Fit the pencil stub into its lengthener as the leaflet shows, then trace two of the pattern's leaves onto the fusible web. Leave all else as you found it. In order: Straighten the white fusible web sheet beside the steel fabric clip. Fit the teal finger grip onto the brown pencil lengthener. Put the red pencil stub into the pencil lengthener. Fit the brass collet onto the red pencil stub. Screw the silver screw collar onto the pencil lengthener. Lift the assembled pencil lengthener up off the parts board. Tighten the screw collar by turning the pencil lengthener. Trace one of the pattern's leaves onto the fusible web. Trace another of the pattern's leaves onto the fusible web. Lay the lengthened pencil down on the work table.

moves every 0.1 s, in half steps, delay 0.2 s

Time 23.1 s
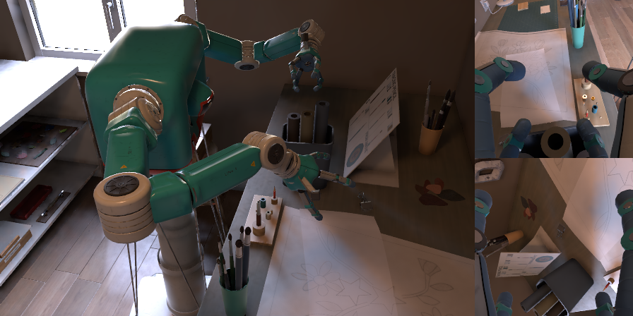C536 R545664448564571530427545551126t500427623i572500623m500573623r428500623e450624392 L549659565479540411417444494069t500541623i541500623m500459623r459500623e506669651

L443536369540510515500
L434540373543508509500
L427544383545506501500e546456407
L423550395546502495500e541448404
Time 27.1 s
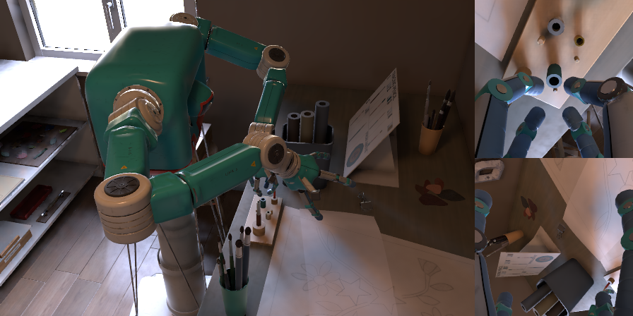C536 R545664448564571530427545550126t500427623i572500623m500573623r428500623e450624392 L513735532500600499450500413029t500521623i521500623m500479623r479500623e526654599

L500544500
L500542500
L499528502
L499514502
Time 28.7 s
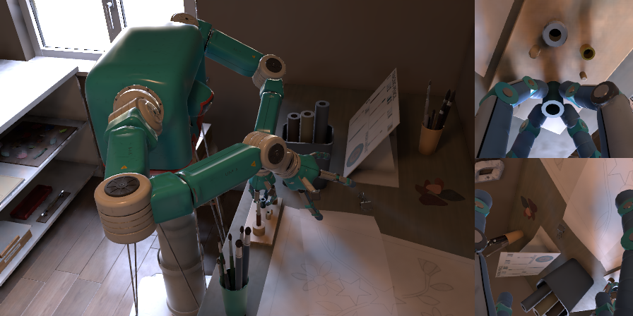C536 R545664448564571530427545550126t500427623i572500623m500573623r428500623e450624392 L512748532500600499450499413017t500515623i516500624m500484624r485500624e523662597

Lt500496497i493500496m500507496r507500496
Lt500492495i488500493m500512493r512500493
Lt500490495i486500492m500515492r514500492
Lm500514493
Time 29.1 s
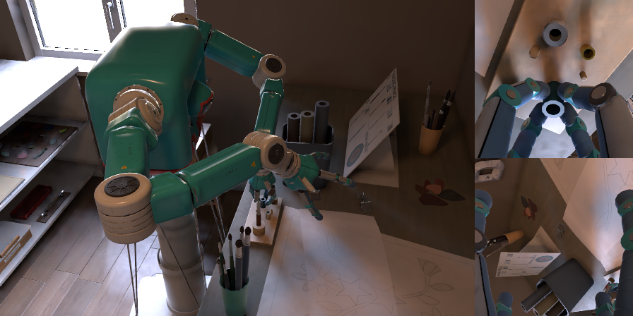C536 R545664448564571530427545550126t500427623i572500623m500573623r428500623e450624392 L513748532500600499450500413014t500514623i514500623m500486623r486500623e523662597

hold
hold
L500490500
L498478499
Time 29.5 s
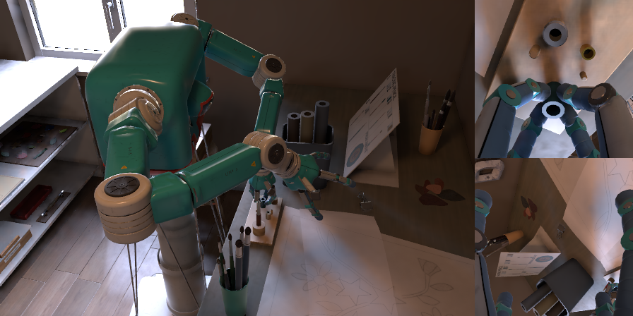C536 R545664448564571530427545550126t500427623i572500623m500573623r428500623e450624392 L512748532500600499450500413013t500513623i513500623m500487623r487500623e523662597

L498460492
L496446482
L493438467
L490434451
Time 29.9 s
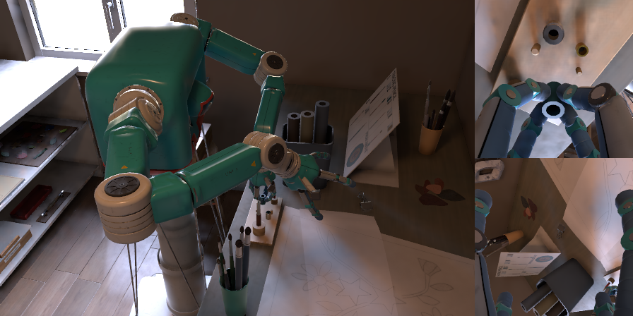C536 R545664448564571530427545550126t500427623i572500623m500573623r428500623e450624392 L512742531500600499450499413013t500513623i513500623m500487623r487500623e524659597

L488434441
L489436437
L489436437
L488436439
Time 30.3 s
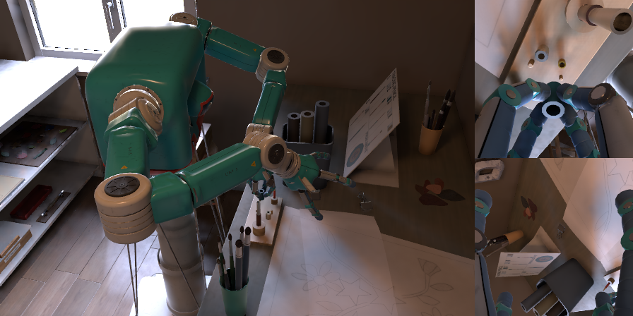C536 R545664448564571530427545550126t500427623i572500623m500573623r428500623e450624392 L511728520500600499450500413013t500513623i513500623m500487623r487500623e525652590

L490440442
L491448450
L492462464
L495478479
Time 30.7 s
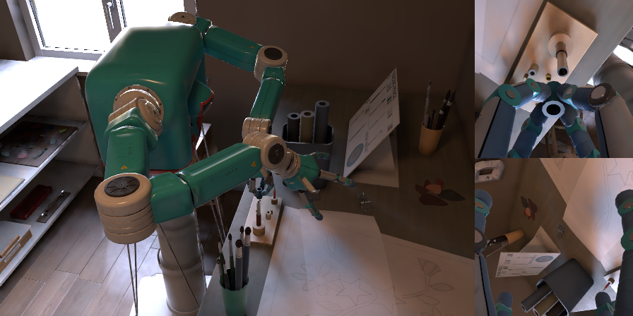C536 R545664448564571530427545550126t500427623i572500623m500573623r428500623e450624392 L509715507500600500450500413012t500513623i513500623m500487623r487500623e523646578

L498490492
hold
hold
hold
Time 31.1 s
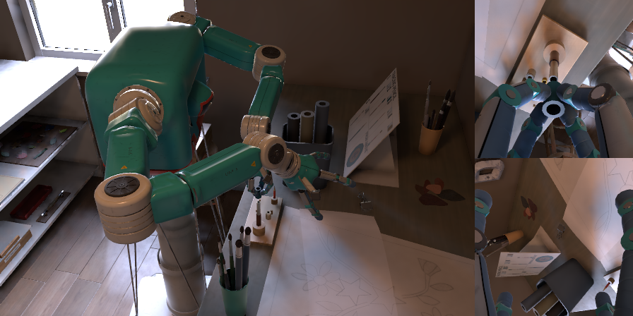C536 R545664448564571530427545550126t500427623i572500623m500573623r428500623e450624392 L508711503500600500450500413012t500513623i513500623m500487623r487500623e521643573

hold
hold
hold
L500498500
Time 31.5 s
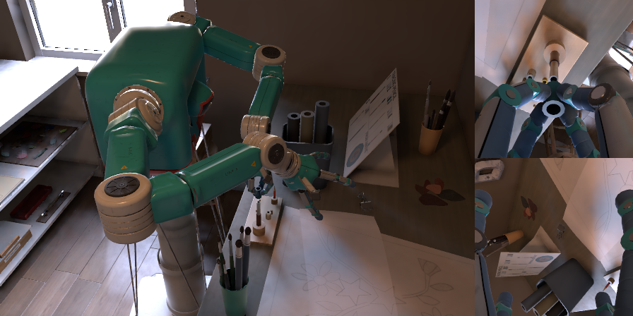C536 R545664448564571530427545550126t500427623i572500623m500573623r428500623e450624392 L508711503500600499450500413012t500513623i513500623m500487623r487500623e521643573

hold
hold
hold
L499502502
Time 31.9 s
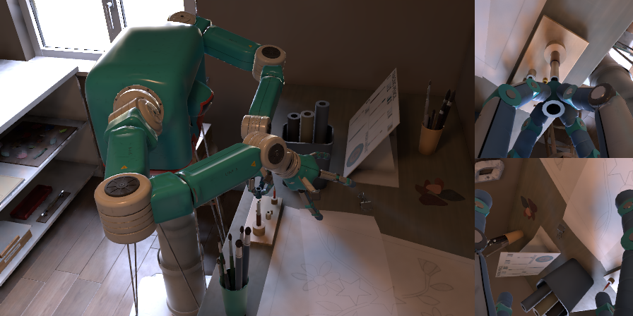C536 R545664448564571530427545550126t500427623i572500623m500573623r428500623e450624392 L508711503500600499450500413012t500513623i513500623m500487623r487500623e521643573

L499506502502500501500
L496512503
L496516503503500499500
L497516501
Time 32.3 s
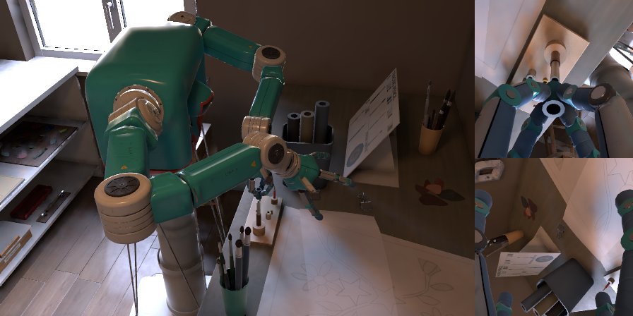C536 R545664448564571530427545550126t500427623i572500623m500573623r428500623e450624392 L508712503500600500450500413012t500513623i513500623m500487623r487500623e521644573

L497516501
L497514501
L500514500
L500524500
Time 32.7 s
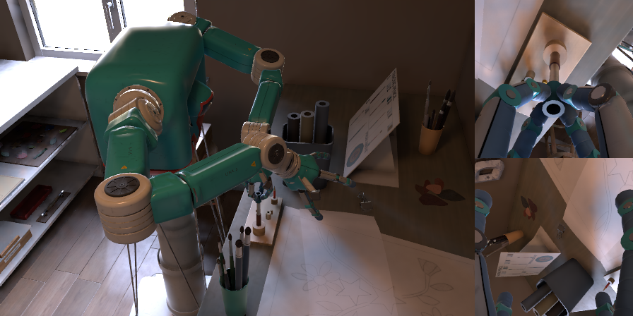C536 R545664448564571530427545550126t500427623i572500623m500573623r428500623e450624392 L508717504500600501450501413012t500513623i513500623m500487623r487500623e520646573

R498498499 L499538502i488501495
L499548502
L500538500
L499530502
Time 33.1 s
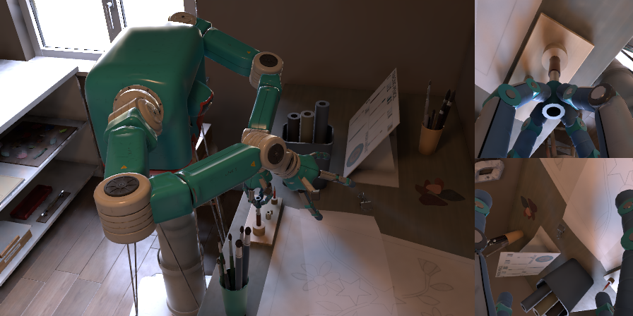C536 R545664448564571530427545550126t500427623i572500623m500573623r428500623e450624392 L508723503500600501450501413012t500513623i513500623m500487623r487500623e519649572

L499520502
L500510500
hold
Li487501493m500513493r512501494
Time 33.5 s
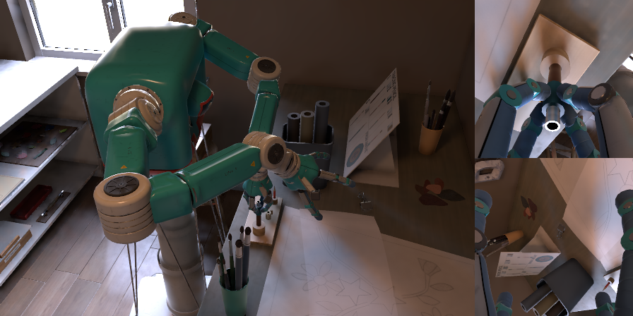C536 R545664448564571530427545550126t500427623i572500623m500573623r428500623e450624392 L508729504500600501450501413012t500513623i513500623m500487623r487500623e518652572

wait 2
Lt500492496i489501494m500511494r510501495
Lt500497498i495500498m500505498r504500498
Lt500501500i501500500m500499500r499500500
Lt500502500i502500500m500498500r498500500
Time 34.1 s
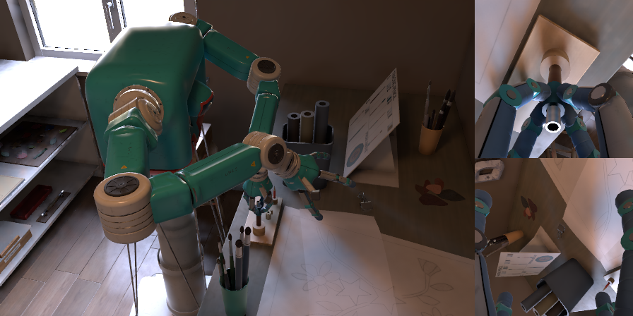C536 R545664448564571530427545550126t500427623i572500623m500573623r428500623e450624392 L508729503500600501450501413012t500513623i513500623m500487623r487500622e517653571

Lt500503500i503500500m500497500r497500500
Lt500504500i504500500m500496500r496500500
Lt500506500i506500500m500494500r494500500
hold
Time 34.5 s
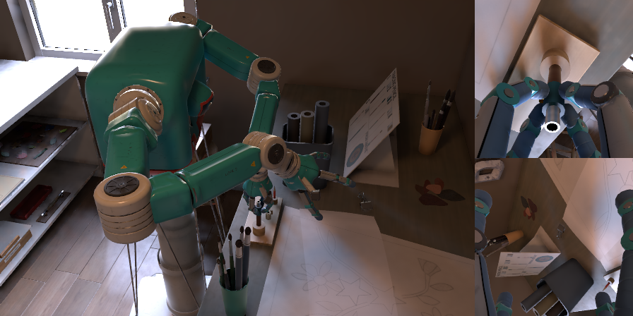C536 R545664448564571530427545550126t500427623i572500623m500573623r428500623e450624392 L508729504500600501450501413018t500516623i516500623m500484623r484500623e517653571

hold
hold
hold
hold
L497488501t500495500i495500500m500505500r504500500
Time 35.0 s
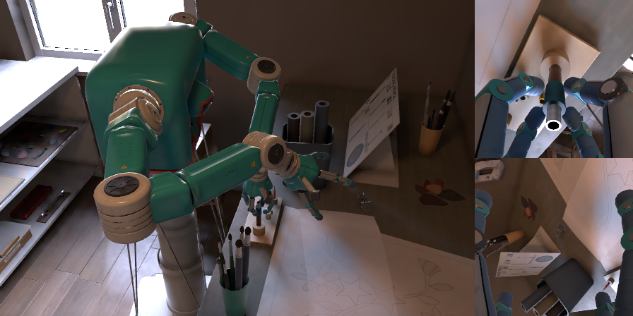C536 R545664448564571530427545550126t500427623i572500623m500573623r428500623e450624392 L508729504500600501450501413028t500521623i521500623m500479623r479500623e517653571

L497474501
L501454503
L502440508t500497499i495500498m500505498r504500499
L509444525t500494497i490500495m500509495r509500496e522476530
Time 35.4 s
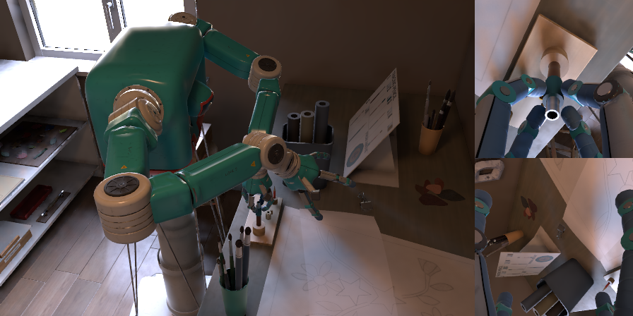C536 R545664448564571530427545550126t500427623i572500623m500573623r428500623e450624392 L508726504500600501450501413021t500517623i518500624m500482623r482500623e518651572

L520460547t500500501i500500499m500500501r501500500
L531478569t500501501i502500501m500498501r499500501
L537490584
L538494589499500502500
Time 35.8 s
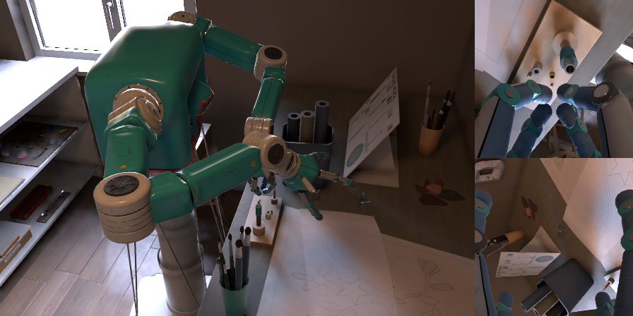C536 R545664448564571530427545550126t500427623i572500623m500573623r428500623e450624392 L511715511501600501450501413013t500514622i512500621m500487622r487500621e523646578

L536498588
L531506573
L524516556
L514530533
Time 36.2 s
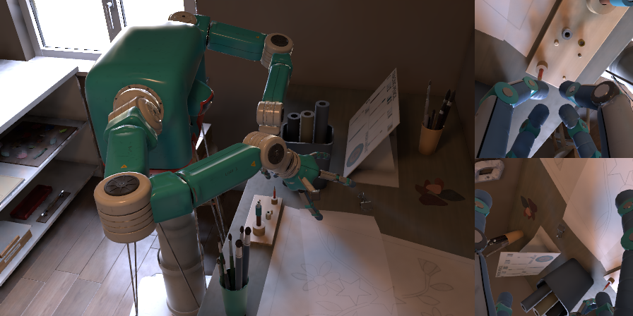C536 R545664448564571530427545550126t500427623i572500623m500573623r428500623e450624392 L520715530500600500450500413018t500516623i516500623m500484623r484500623e529643598

L506544515
L501548503
L498544499
L498532499
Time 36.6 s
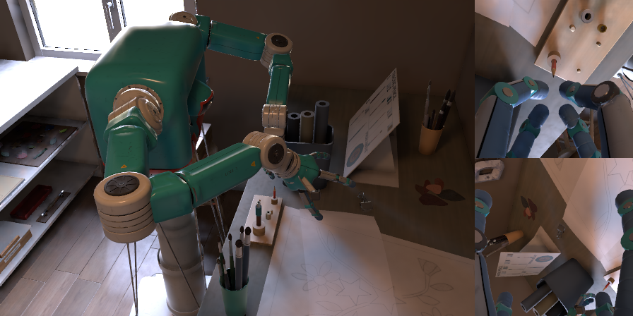C536 R545664448564571530427545550126t500427623i572500623m500573623r428500623e450624392 L523723536500600500450500413018t500516623i516500623m500484623r484500623e529646605

L499518502
L499508502
hold
hold
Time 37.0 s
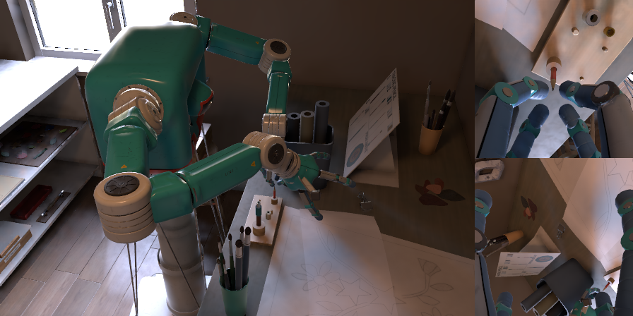C536 R545664448564571530427545550126t500427623i572500623m500573623r428500623e450624392 L523730536500600500450500413018t500516623i516500623m500484623r484500623e528651604

hold
hold
L500502500
L500512500
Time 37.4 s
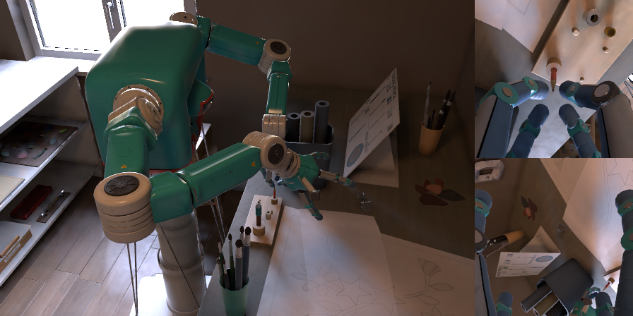C536 R545664448564571530427545550126t500427623i572500623m500573623r428500623e450624392 L523730536500600500450500413018t500516623i516500623m500484623r484500623e528651604

L497528501
L497538501
L500542500
L500540500
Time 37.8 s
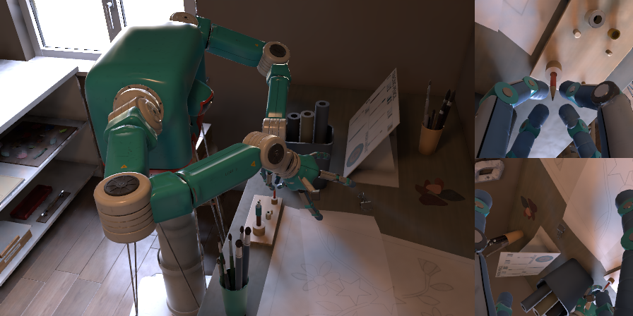C536 R545664448564571530427545550126t500427623i572500623m500573623r428500623e450624392 L522735536500600500450500413018t500516623i516500623m500484623r484500623e527653604

L500528500
L500512500
L499504502
hold
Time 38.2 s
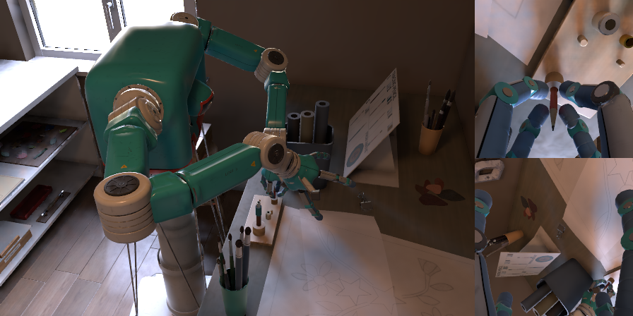C536 R545664448564571530427545550126t500427623i572500623m500573623r428500623e450624392 L523742536500600500450500413018t500516623i516500623m500484623r484500623e525658602

hold
hold
Lt500495500i496500500m500504500r504500500
hold
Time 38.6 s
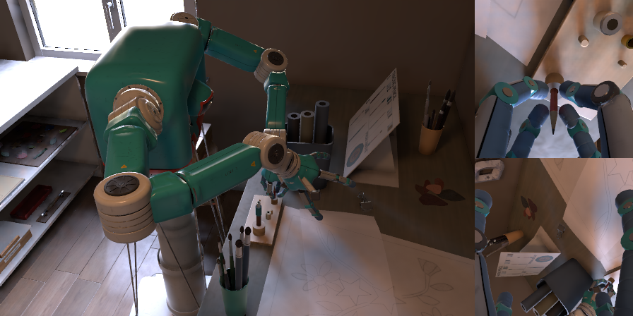C536 R545664448564571530427545550126t500427623i572500623m500573623r428500623e450624392 L523743536500600500450500413018t500516623i516500623m500484623r484500623e525658602

Lt500495500i496500500r504500500
Lt500495500i495500500m500504500r505500500
Lt500495500i495500500m500504500r505500500
Lt500495500i495500500m500504500r505500500
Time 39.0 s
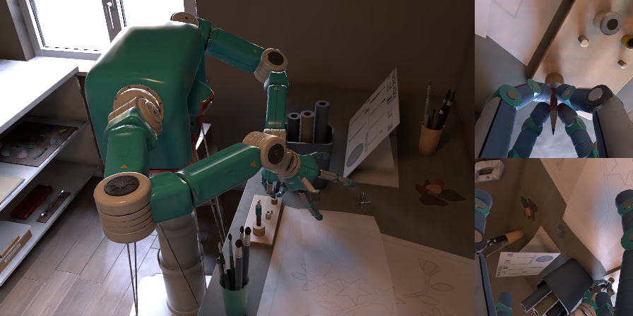C536 R545664448564571530427545550126t500427623i572500623m500573623r428500623e450624392 L523743536500600500450500413010t500511623i512500623m500488623r487500623e525658602

Lt500495500i495500500m500505500r505500500
Lt500498499i498500499m500502499r502500499
Lt500495497i493500496m500507496r507500496
Lt500492494i488500492m500512492r512500492
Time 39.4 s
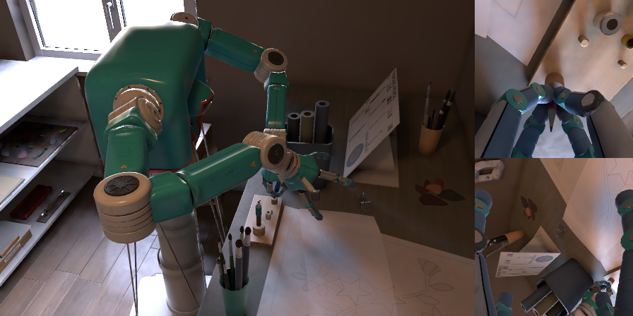C536 R545664448564571530427545550126t500427623i572500623m500573623r428500623e450624392 L523743536500600500450500413004t500507624i509500624m500490624r491500624e525658602

Lt500490494i486500492m500514492r514500492
Lt500491494i487500492r513500492
Lt500492495r512500493
hold
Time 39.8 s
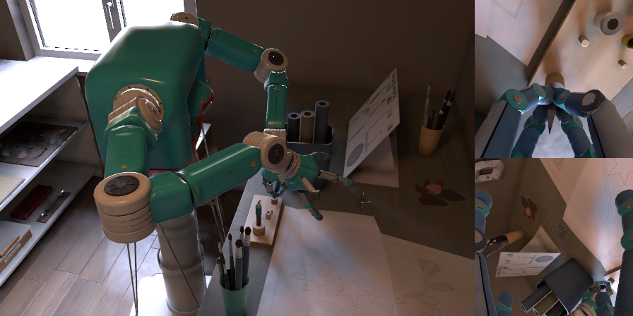C536 R545664448564571530427545550126t500427623i572500623m500573623r428500623e450624392 L523743536500600500450500413002t500506623i508500623m500491623r492500623e525658602

hold
L498488499
L498476499
L498458499
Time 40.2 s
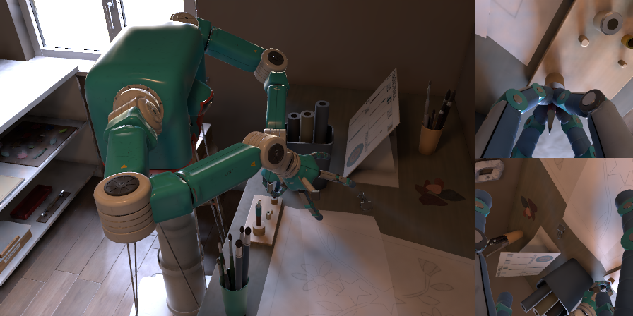C536 R545664448564571530427545550126t500427623i572500623m500573623r428500623e450624392 L523743536500600500450500413002t500506623i508500623m500491623r492500623e525658602

L498442499
L498432499
L494428494
L487432482
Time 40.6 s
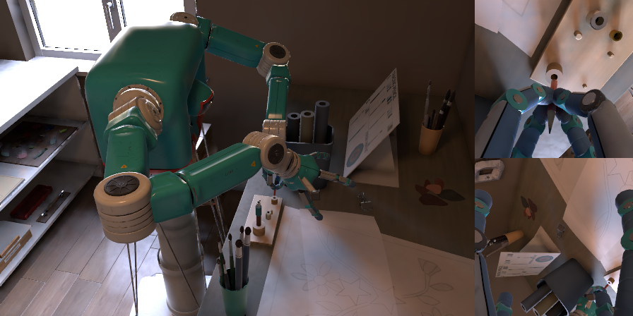C536 R545664448564571530427545550126t500427623i572500623m500573623r428500623e450624392 L523733536500600500450500413002t500506623i508500623m500491623r492500623e527654603

L482440465
L475446445
L468454433
L465460426
